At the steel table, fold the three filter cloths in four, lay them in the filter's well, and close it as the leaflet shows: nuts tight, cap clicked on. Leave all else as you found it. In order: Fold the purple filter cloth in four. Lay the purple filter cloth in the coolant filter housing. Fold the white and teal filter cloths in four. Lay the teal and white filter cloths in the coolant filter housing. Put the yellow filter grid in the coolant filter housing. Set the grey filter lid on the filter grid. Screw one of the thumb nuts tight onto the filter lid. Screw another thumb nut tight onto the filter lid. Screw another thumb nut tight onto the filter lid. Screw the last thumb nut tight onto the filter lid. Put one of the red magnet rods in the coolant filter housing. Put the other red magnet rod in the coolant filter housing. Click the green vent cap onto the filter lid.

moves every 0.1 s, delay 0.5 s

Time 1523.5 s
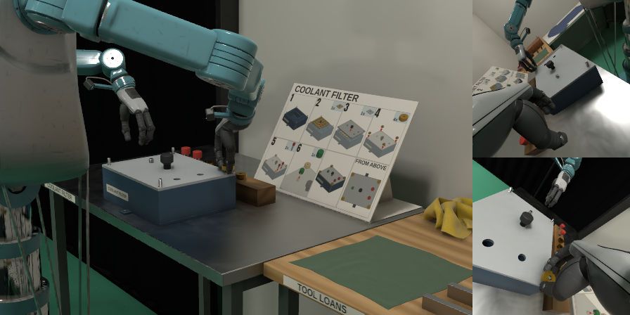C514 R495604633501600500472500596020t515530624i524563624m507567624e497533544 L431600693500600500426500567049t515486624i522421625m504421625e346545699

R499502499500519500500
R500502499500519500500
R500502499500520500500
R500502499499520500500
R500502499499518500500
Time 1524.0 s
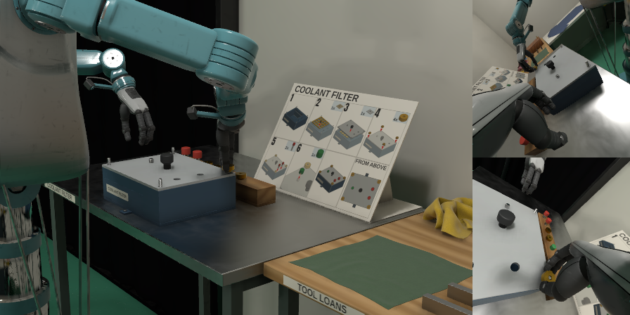C514 R495604634500600500507500600020t515530623i524563624m507567624e497532541 L431600693500600500426500567049t515486624i522421625m504421625e346545699

R500502499500512500500
hold
hold
hold
R500502500500508500500
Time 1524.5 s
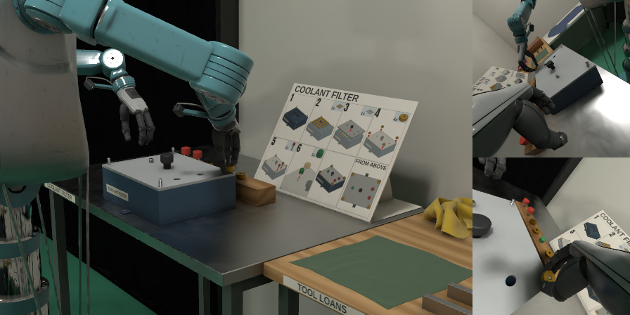C514 R495604634500600500540500592020t515530623i524563624m507568624e495538541 L431600693500600500426500567049t515486624i522421625m504421625e346545699

R500502501500516500500
R500502501500519501500t505528489
R500502501499519501500e496507511
R500502501499519500500
R500502501500519500500
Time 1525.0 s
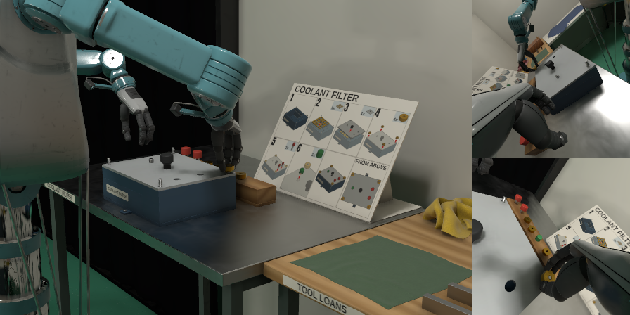C514 R495604634500600500548499588020t515530623i524563624m507567624e494540541 L431600693500600500426500567049t515486624i522421625m504421625e346545699

R499502501500520500500
R499502501500520500500
R500502501500519500500
R500502501500519500500
R500502500500519500500e493505516
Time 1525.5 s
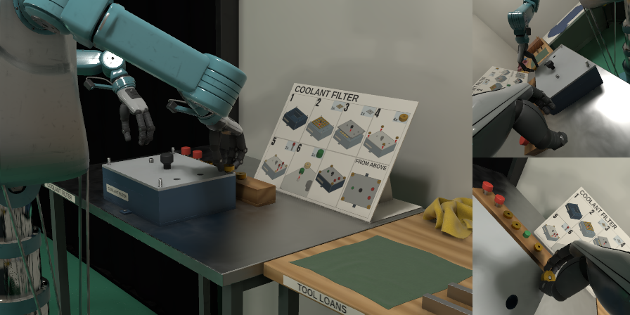C514 R495604635500600500574500567020t516530624i524563624m507567624e492544546 L431600693500600500426500567049t515486624i522421625m504421625e346545699

R500502501500519500500
R500502501499519500500
R500502500499520501500
R500502500500520501500
R499502500500519500500
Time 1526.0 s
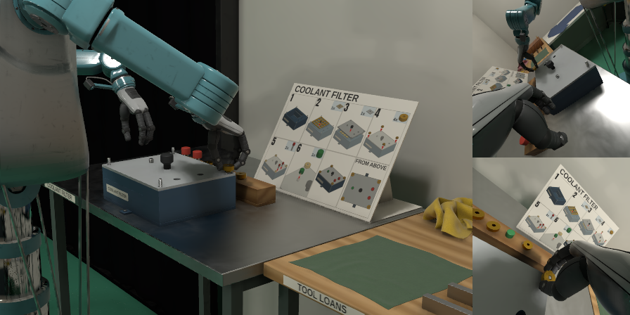C514 R495604635500600500593499538020t517531624i524563624m507567624e488549553 L431600693500600500426500567049t515486624i522421625m504421625e346545699

R499502500500519500500
R500502500500519500500
R500502500500519500500e492500517
R500502500500519500500
R500502500500519500500
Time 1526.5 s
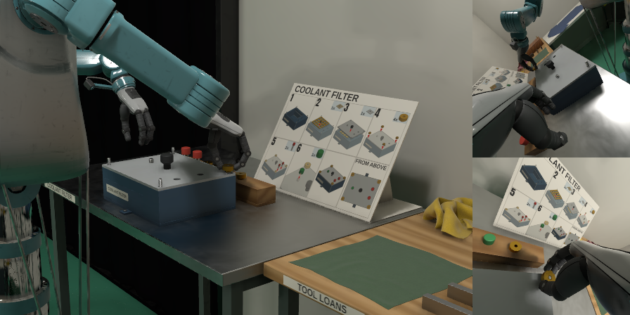C514 R495604635500600500600500507020t517531624i524563624m507567624e483551561 L431600693500600500426500567049t515486624i522421625m504421625e346545699

R500502500500520500500
R500501500500520501500t502527489m498485495
R500502500500519501500
R499502500500519500500
R499502500500519500500e496490517
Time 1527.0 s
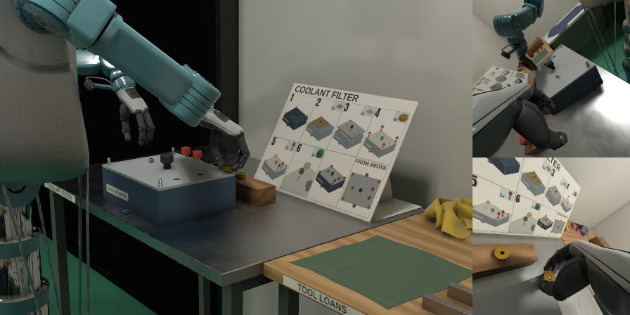C514 R496604635501600500595500470019t517531624i524563624m507567624e479552569 L431600693500600500426500567049t515486624i522421625m504421625e346545699

R500502500500519500500e502483517
R500501500500519500500e501483516
R500501500500520501500e498487516
R500501500500520501500t501527489
R499502500500519500500e494489515
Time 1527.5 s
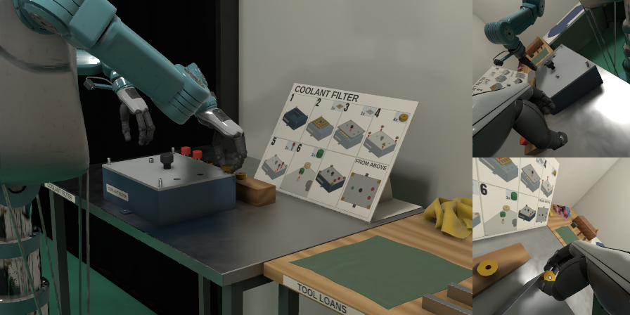C514 R496604635501600500579500439019t517531623i524563624m506567624e473553577 L431600693500600500426500567049t515486624i522421625m504421625e346545699

R499502500500518500500
R500501500500519501500e493486515
R500501500501518501500t500527489
R499501500501511500500
R499501500500504500500
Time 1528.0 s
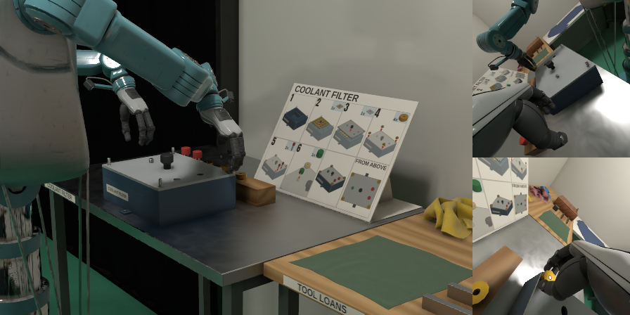C514 R496604635500600500553500415019t517531623i524563624m506567624e472545586 L431600693500600500426500567049t515486624i522421625m504421625e346545699

hold
hold
R499502500t500520493i498492498m500488496
Rt500507498i499497499m500496499
Rt500499500i500501500m500501500
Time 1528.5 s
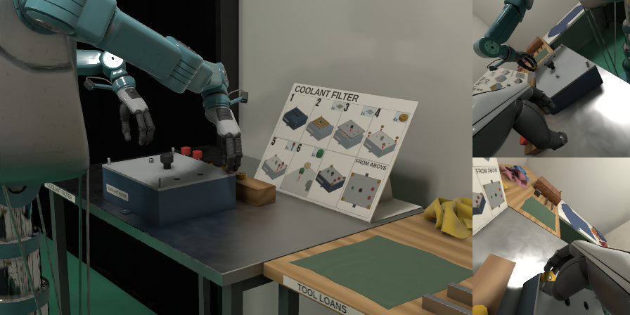C514 R496604635500600500528500404019t517531623i524563624m506567624e469540592 L431600693500600500426500567049t515486624i522421625m504421625e346545699

Rt500499500i500501500
Rt500499500i500502500m500502500
R499501500t500498500i500502500m500502500
Rt499493500i500506500m500506500
Rt499488500i500511500m500509500
Rt499490500i499511500m501507500
Ri500505501m501502501
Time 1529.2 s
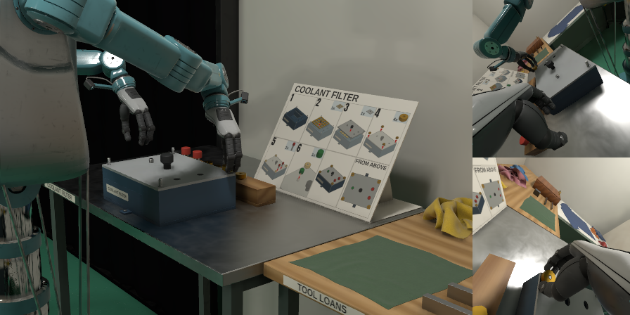C514 R496604635500600500528500404023t517529624i524565625m506569625e468539593 L431600693500600500426500567049t515486624i522421625m504421625e346545699

Rt499498501
R499499498e505499496
R498498497500498500500i500499500m500499500e509499493
R498499498500487500500e515499487
R499500500500475500500e519498483
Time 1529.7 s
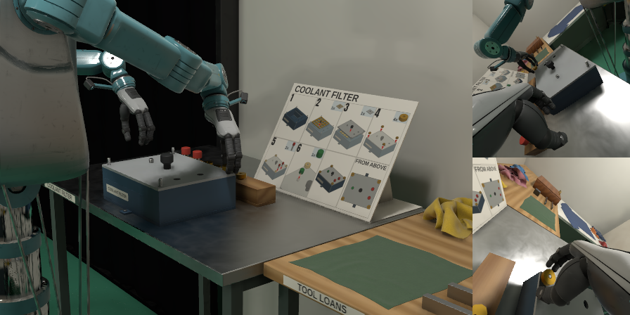C514 R496604635500600500528500404044t516518624i524577625m506578625e469540593 L431600693500600500426500567049t515486624i522421625m504421625e346545699

R500500500500470500500
R500500499500469500500
R500500500500469501500
R500500500500469501500
R500500500500469500500e517493481
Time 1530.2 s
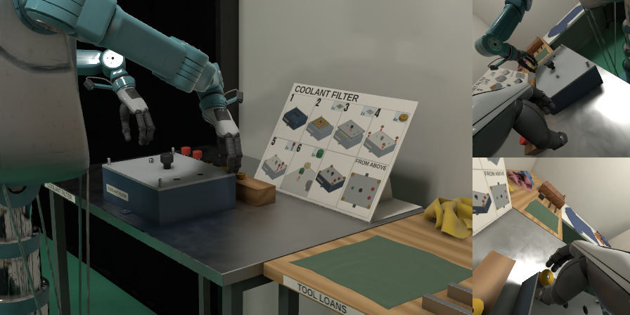C514 R495604634500600500540500408044t515517625i524576626m507576626e472539590 L431600693500600500426500567049t515486624i522421625m504421625e346545699

R500500500500469500500
R500500500500469500500
R500500500500469500500
R500500500500469500500
R500500500500469501500
